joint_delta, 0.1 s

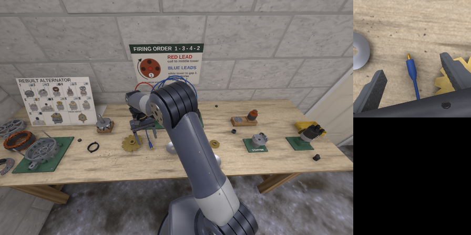R joints -36 49 65 5 88 12, 430 290 83, -35 -14 -93, -39 92 0, 80. Torso joints 436. Base. Head -2 46. Camera 22 151 663, 69 -3 -72, -4 -100 0

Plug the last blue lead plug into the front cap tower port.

R504516497501500495490 B500500500
